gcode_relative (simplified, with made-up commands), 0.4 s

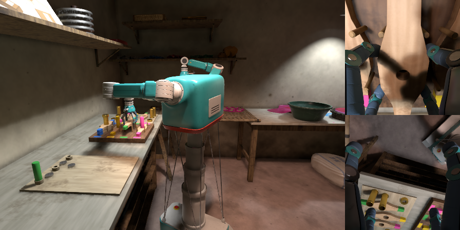R 339 -470 311, 0 0 -100, 0 100 0, 126, tips 0 -73 123, 72 0 123, 0 72 123, -72 0 123. L 481 85 95, 1 0 -100, 29 96 0, 76, tips 0 45 123, 44 0 123, 0 -44 123, -45 0 123. Base. Camera -520 1079 499, 52 -82 -25, -84 -54 -1

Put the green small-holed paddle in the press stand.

T2 G91 G1 X0.2 Y0.2 Z-32.5 A0.0 B0.0 C0.0 S60.9
T2 M100 (middle) 0.0 -1.0 0.0
